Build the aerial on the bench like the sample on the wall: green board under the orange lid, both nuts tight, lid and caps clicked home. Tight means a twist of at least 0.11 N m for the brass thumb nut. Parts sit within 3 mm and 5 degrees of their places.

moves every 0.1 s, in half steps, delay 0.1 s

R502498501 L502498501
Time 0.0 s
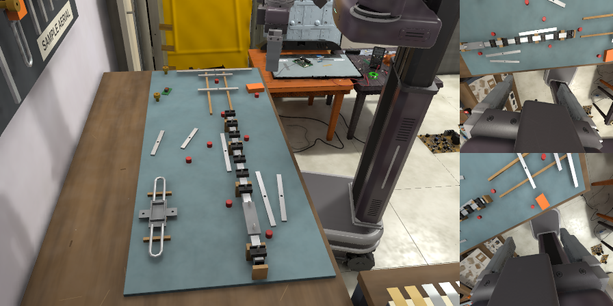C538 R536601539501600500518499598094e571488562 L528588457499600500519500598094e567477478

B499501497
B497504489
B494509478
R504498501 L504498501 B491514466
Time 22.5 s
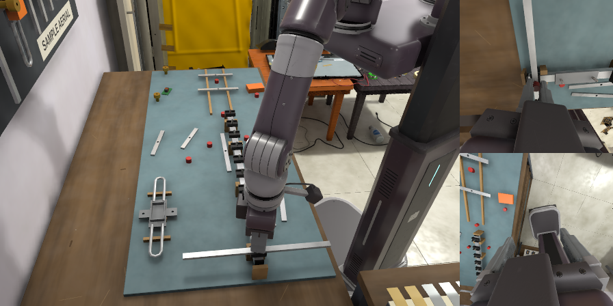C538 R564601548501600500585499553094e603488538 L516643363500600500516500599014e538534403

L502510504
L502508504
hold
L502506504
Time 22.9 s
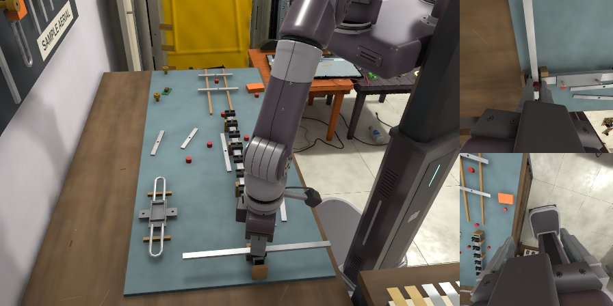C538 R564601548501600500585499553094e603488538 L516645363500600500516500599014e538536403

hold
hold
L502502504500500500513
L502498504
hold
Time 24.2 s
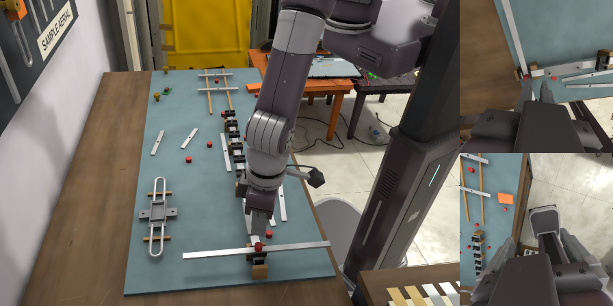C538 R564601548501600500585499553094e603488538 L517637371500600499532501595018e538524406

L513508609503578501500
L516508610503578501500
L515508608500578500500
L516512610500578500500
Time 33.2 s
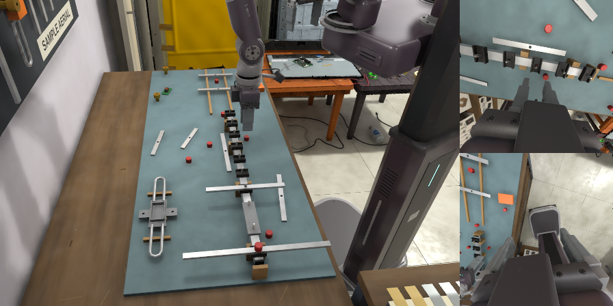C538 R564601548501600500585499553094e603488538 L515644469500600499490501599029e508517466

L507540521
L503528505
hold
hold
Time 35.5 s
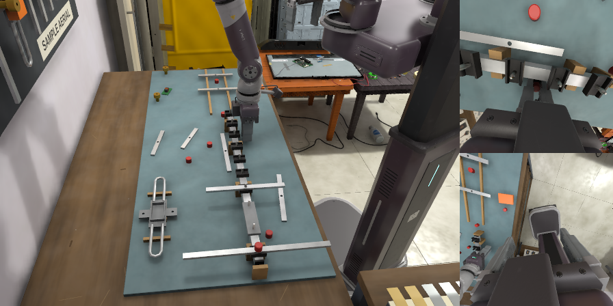C538 R564601548501600500585499553094e603488538 L516657473500600500490500600014e504532473

L500430466
L496444429
L495462394
L493474370
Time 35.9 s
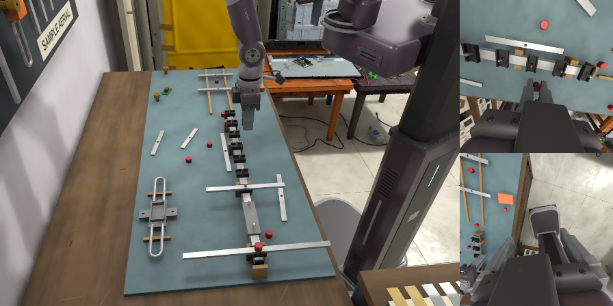C538 R564601549501600500585499553094e603488538 L515644466500600500491500600014e507518464

L494482362
L493486361
L493490361498500501500
Re497500499 L494494362e556506422
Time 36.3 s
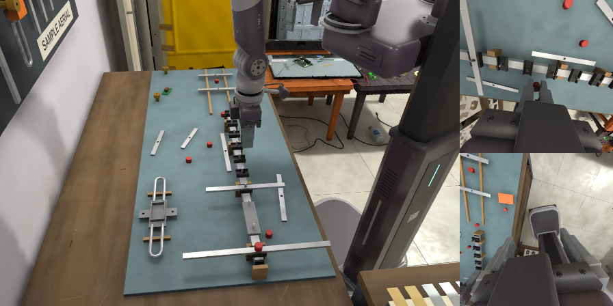C538 R564601548501600500585499553094e603488538 L513640438500600501491500600014e516513439

L495498373
L498502396
L498508424
L500508462
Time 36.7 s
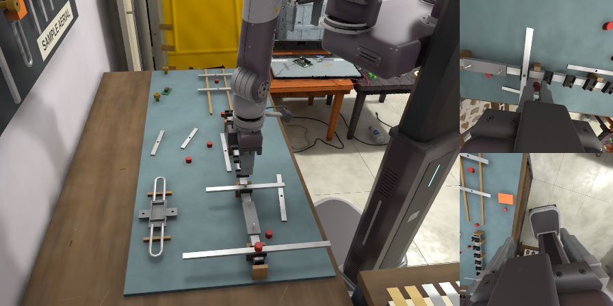C538 R564601548501600500585499553094e603488538 L512640413500600501491499600014e526515425

L501504486
hold
hold
hold
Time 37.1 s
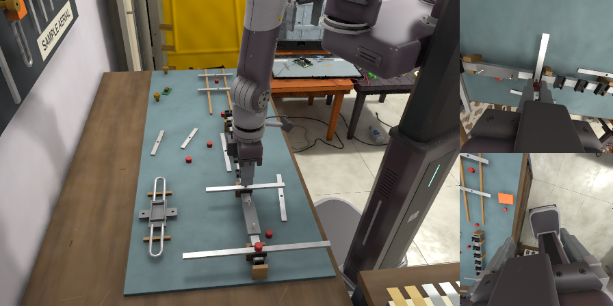C538 R564601548501600500585499553094e603488538 L512641407500600500490500600014e527518422

hold
L500506500
L501512502
L501514502
L501512502
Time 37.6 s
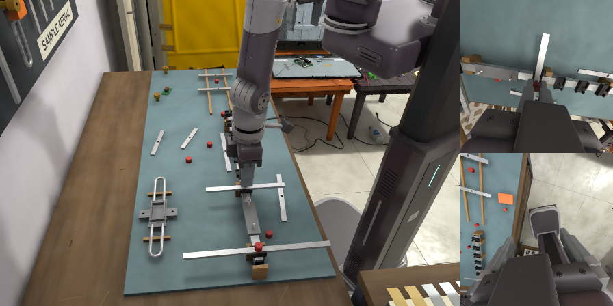C538 R564601548501600500585499553094e603488538 L512642407500600500490500600014e526519422

L501512502
L501512502
L503510501
L503508501
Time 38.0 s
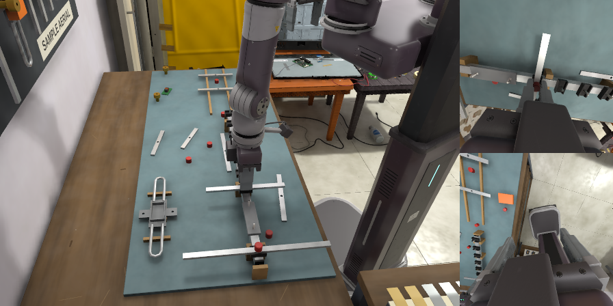C538 R564601548501600500585499553094e603488538 L511645407500600500491500600014e526522421

L503508501
hold
hold
L501504502500500500513
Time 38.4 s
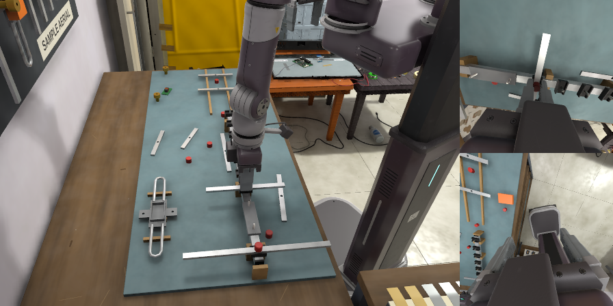C538 R564601548501600500585499553094e603488538 L511646407500600500491500600014e526522421

L501500502
L502496499
L503488501
L502474504
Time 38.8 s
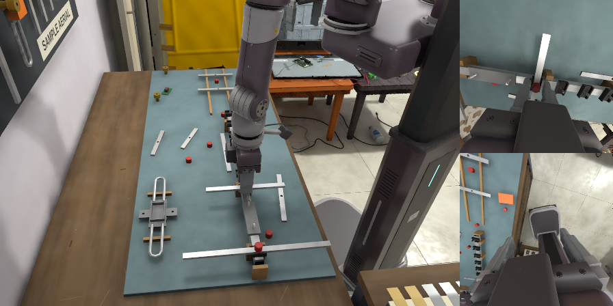C538 R563601548501600500585499553094e603488538 L511646407500600500491500600027e526522421

L499460507500498500500
L487462518500492500500
L475476534500482500500
L457496560500466500500
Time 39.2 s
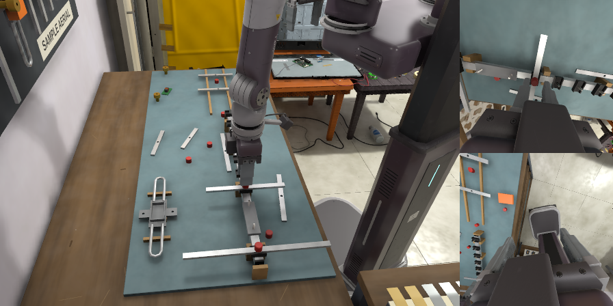C538 R564601548501600500585499553094e603488538 L510640409500600499488501599027e526516424

L443508581500452500500
L435516594500442500500
L430518597500440500500
L429520600501438502500
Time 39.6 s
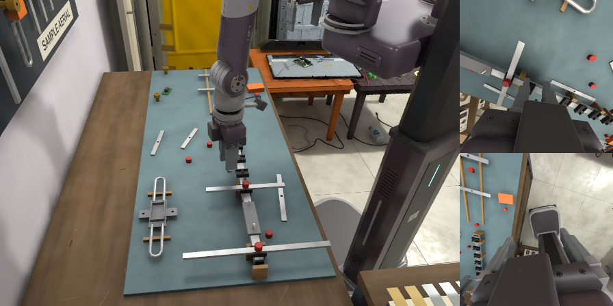C538 R564601548501600500585499553094e603488538 L500641424500600499458501591027e517517435

L429518600501438502500
L431518599501438502500
L431518599501440502500
L431520599501442502500
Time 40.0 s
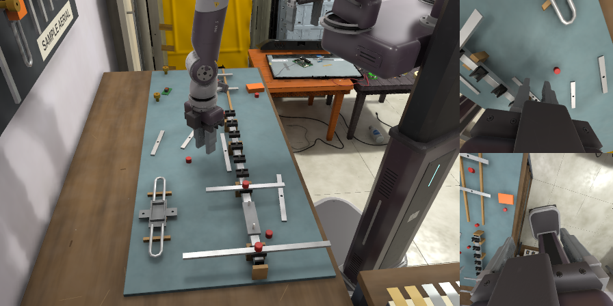C538 R564601548501600500585499553094e603488538 L485645445501600499423501564027e507522451

L433520591501448502500
L450520568501468502500
L469520544
L486514521
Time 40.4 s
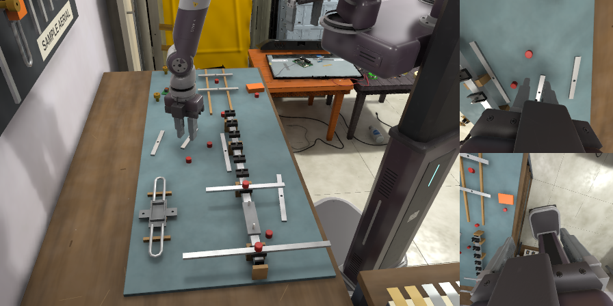C538 R563601548501600500585499553094e603488538 L471649463501600499406502534027e501529466

hold
hold
hold
hold
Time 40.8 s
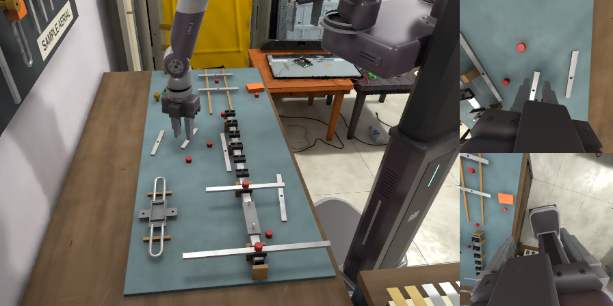C538 R564601548501600500585499553094e603488538 L469651466501600499406501534027e500532467

hold
L502514499
L504530498
L504534498
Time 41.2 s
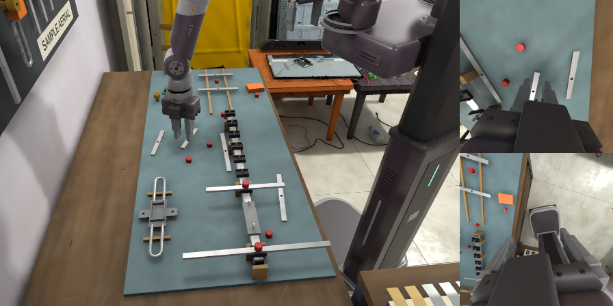C538 R564601548501600500585499553094e603488538 L470654466501600500406501534027e500533467

L504528498501500502500
L503518501
L504510500
hold
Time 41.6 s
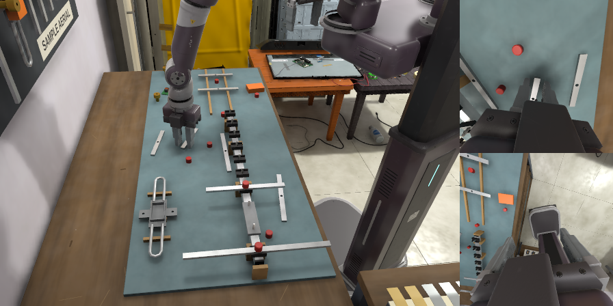C538 R564601548501600500585499553094e603488538 L470659466500600500406500534027e499539467

L502500499500500500472
hold
hold
hold
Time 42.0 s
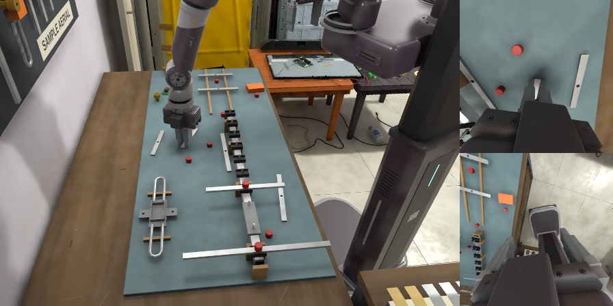C538 R564601548501600500585499553094e603488538 L470660466500600500406500534010e499540467

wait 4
L503492501
L506472503
L513452511500506500500
L528444526500532500500
L542442539502560499500
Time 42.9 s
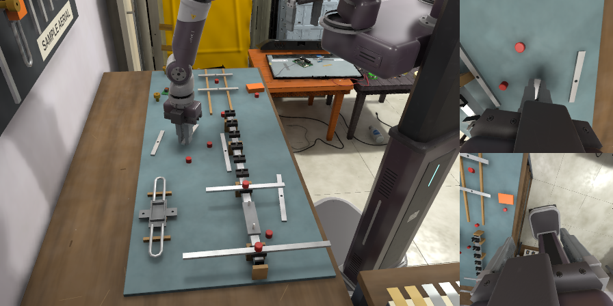C538 R563601548501600500585499553094e603488538 L471655467500600500406500535010e500534468

L551446548502576499500
L552454549501578497500
L552464549499580498500
L551472548501580497500
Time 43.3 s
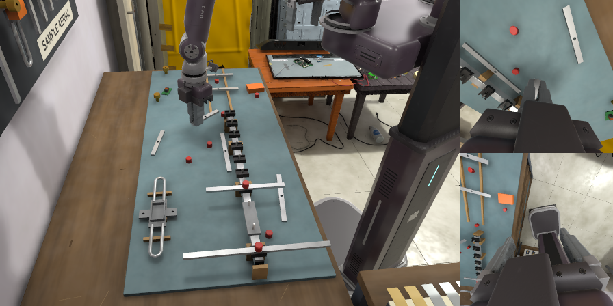C538 R564601548501600500585499553094e603488538 L480644476500600500433500575010e504522475

L552480549502578499500
L549488549502572499500
L546498543502546499500
L538506536
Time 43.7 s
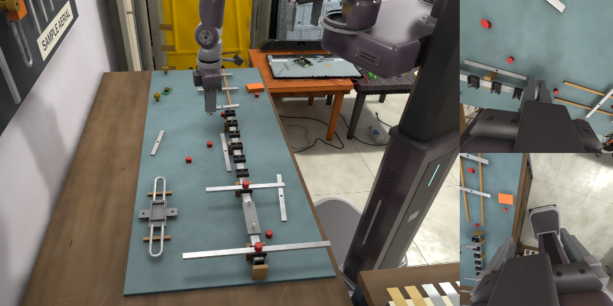C538 R564601548501600500585499553094e603488538 L490640486500600500482500598010e508516483

L523508522
L511504508500500500500
hold
hold
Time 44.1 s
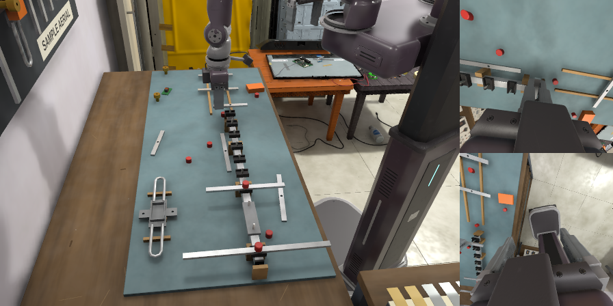C538 R564601548501600500585499553094e603488538 L495642491500600500490500600010e509517487

hold
hold
hold
L502504499
L502512499
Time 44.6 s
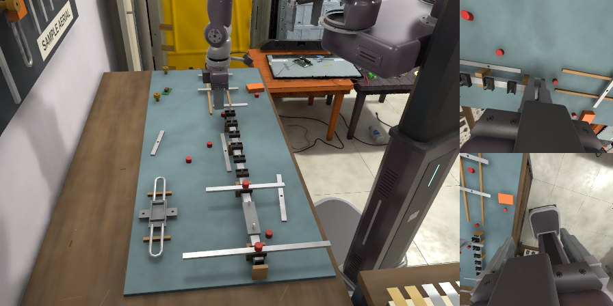C538 R564601548501600500585499553094e603488538 L495642491500600500490500600010e509517487

L503514501
L503514501
L502514499
L502516499
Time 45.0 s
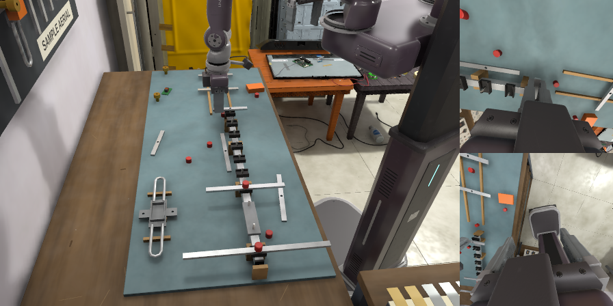C538 R564601548501600500585499553094e603488538 L495645491500600500490500600010e508519488

L502512499
L503510501
hold
hold
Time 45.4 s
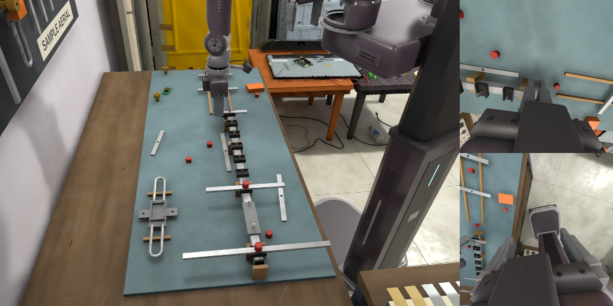C538 R564601548501600500585499553094e603488538 L495648491500600500490500600010e507522488

L502500499500500500512
L502498499
hold
L504492498
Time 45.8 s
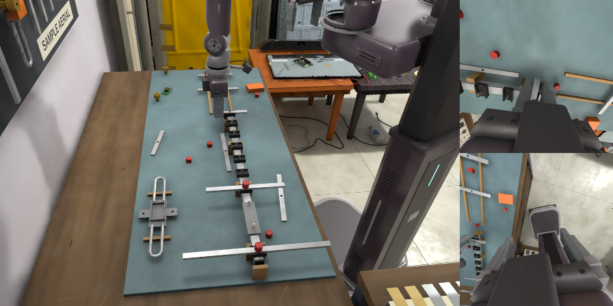C538 R564601548501600500585499553094e603488538 L494648491501600500490500600022e507523488

L504478498
L502464495500502500507
L498468479500510500500
L492484461500522500500
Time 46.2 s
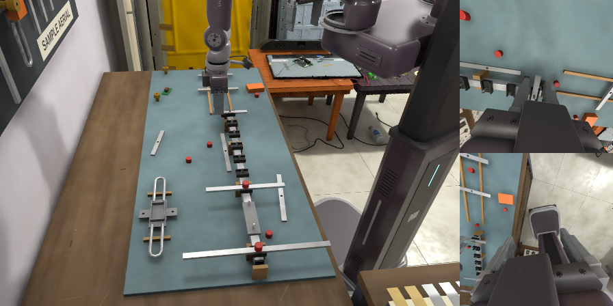C538 R564601548501600500585499553094e603488538 L494643490500600500492500600029e508519487

L487504441500542500500
L482518425500558500500
L482526416500560500500
L482528416501552502500
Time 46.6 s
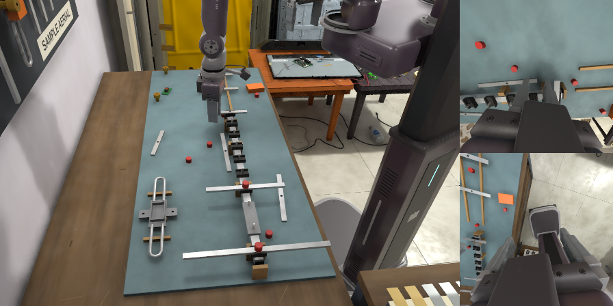C538 R564601548501600500585499553094e603488538 L491645477501600500523500597029e506519478

L488528436501532502500
L492526456
L498516479
L501506493
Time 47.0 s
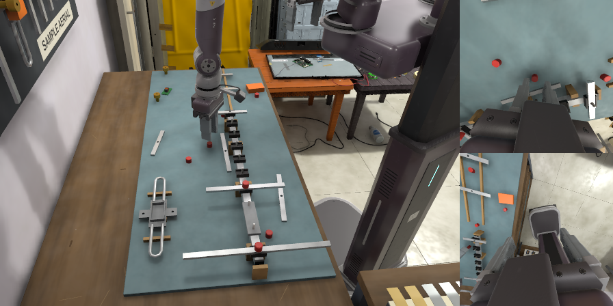C538 R564601548501600500585499553094e603488538 L488651465500600501541499591029e503525466

L502500499
hold
hold
L502514499
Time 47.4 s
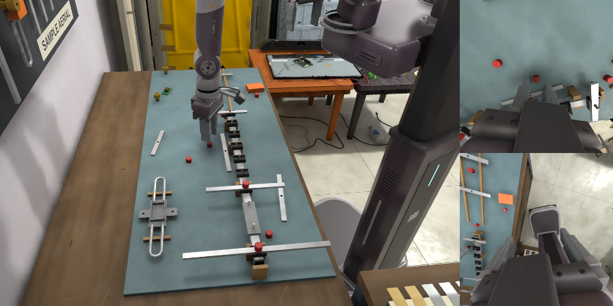C538 R564601548501600500585499553094e603488538 L488651465500600500541500591029e503526466

L502530499
L502536499
L502530499
L502518499
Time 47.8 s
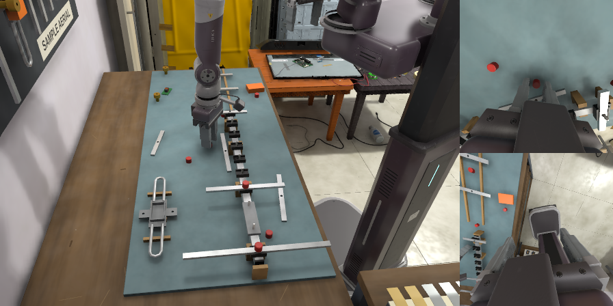C538 R564601548501600500585499553094e603488538 L488658465500600500541500591029e502531466

L502508499498500501470
hold
hold
L502498499500500500500
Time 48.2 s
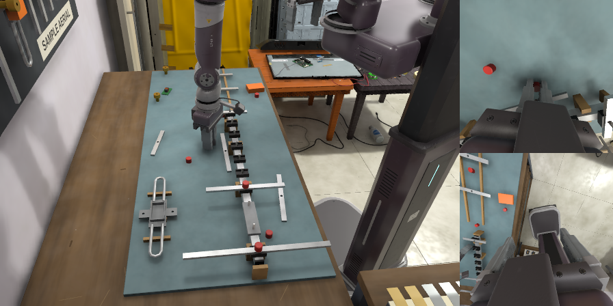C538 R564601548501600500585499553094e603488538 L488660465500600500541500591014e501534466

L502498499
hold
L503492501
L505472504
L510448515
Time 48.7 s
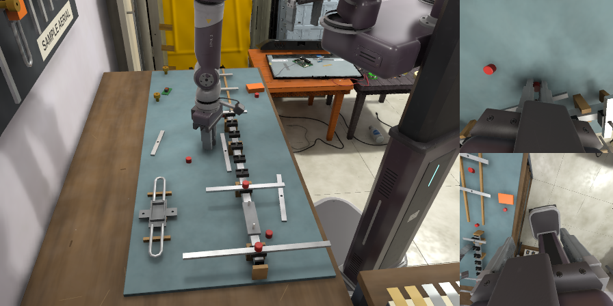C538 R564601548501600500585499553094e603488538 L488659465500600500541500591015e501534466

L527430542
L543422572
L559432596
Re497500499 L562452603e543452588
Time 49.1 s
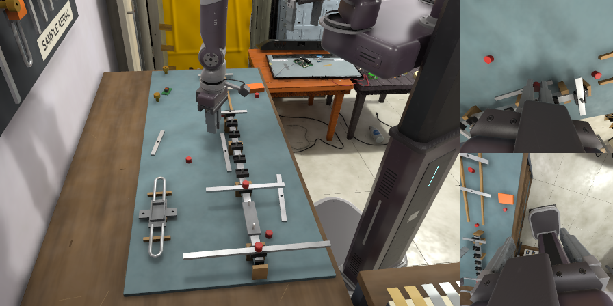C538 R564601548501600500585499553094e603488538 L492647473499600500541501591015e505521473

L556476586e537478573
Re498500501 L539494559e529496553
L520502528e513504529
L506502511e505504509
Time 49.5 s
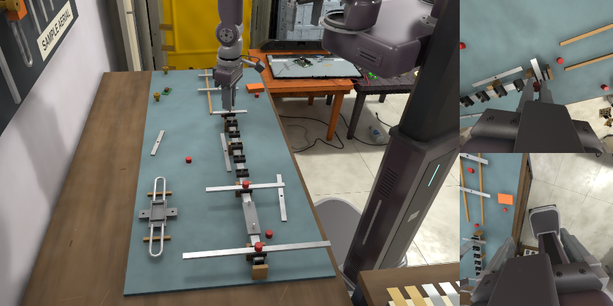C538 R564601549501600500585499553094e603488538 L503641491500600500541500591015e512515488

L503500501e501502502
Le500502500
hold
hold
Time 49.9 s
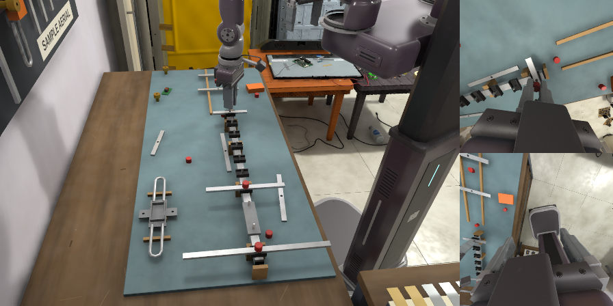C538 R564601548501600500585499553094e603488538 L503641492500600500541500591015e513515489

hold
hold
L503502501499500498500
L504506500498500496500
L504508500497500495500
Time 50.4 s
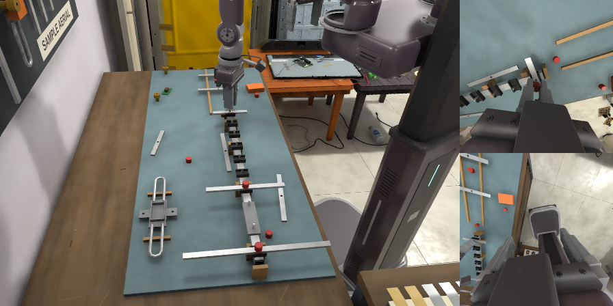C538 R564601548501600500585499553094e603488538 L504642492501600500541500591015e513516489

L504508500
L503510501497500499500
L502512499
L502512499500500500500
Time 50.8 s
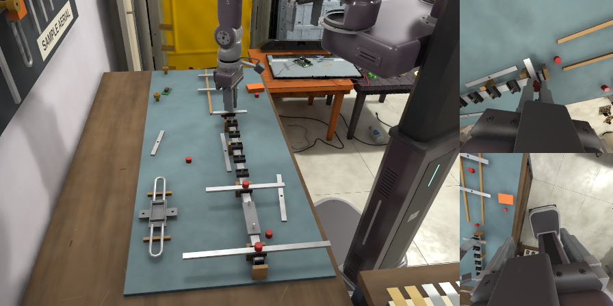C538 R564601548501600500585499553094e603488538 L504644492503600498541501591015e513518490

L502512499
L502512499
L502508499
L504508500
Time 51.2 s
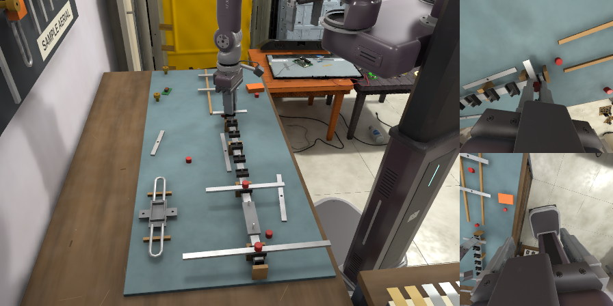C538 R564601548501600500585499553094e603487538 L504646492503600498541500591015e512521490

hold
hold
L504504500499500498513
L504500500
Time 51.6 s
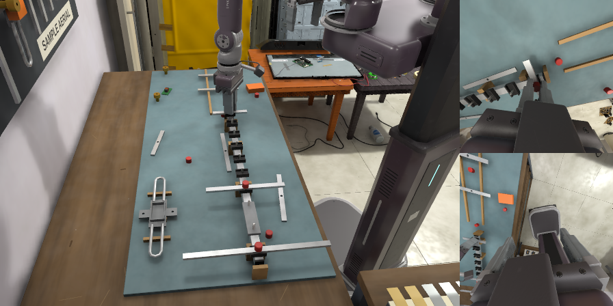C538 R564601548501600500585499553094e603488538 L504646492503600498541501591018e512521490

L504498498
L504494498
L502474499
L502454504
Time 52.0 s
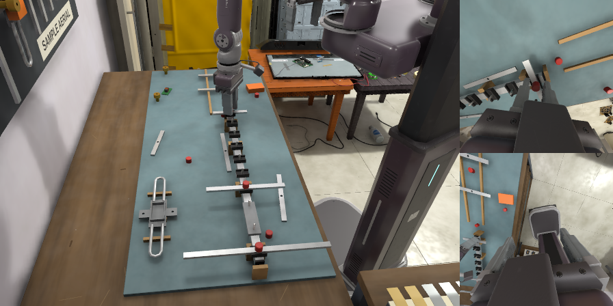C538 R563601548501600500585499553094e603488538 L504646492504600497541501591028e513520490

L501452515501498502497
L501466531502496504500
L498488560503490505500
L497504588503482505500
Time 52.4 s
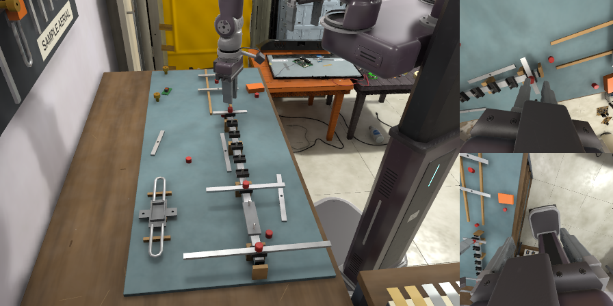C538 R564601548501600500585499553094e603488538 L503638497502600499539501592025e515513492

L497514608502478504500
L497518620501476502500
L496518627500476500500
L494518628500476500500
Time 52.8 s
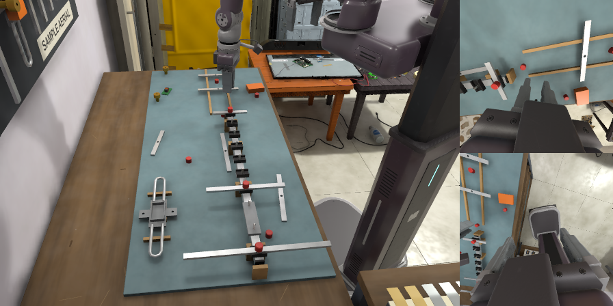C538 R564601548501600500585499553094e603488538 L502641520500600499524501597025e519516506

L496518627503474501500
L496518627503474501500
L494518628503476501500
L493518626503476501500
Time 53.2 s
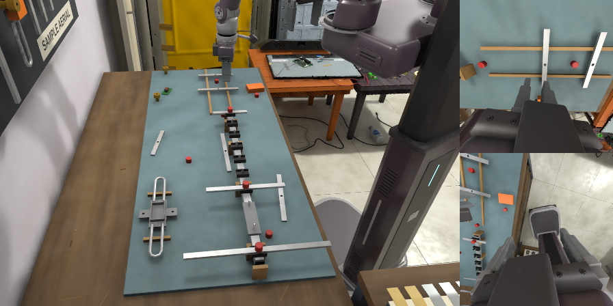C538 R564601548501600500585499553094e603487537 L501645546500600498507502600025e523525522

L495518625503476501500
L497518616503478501500
L497520590
L498522560
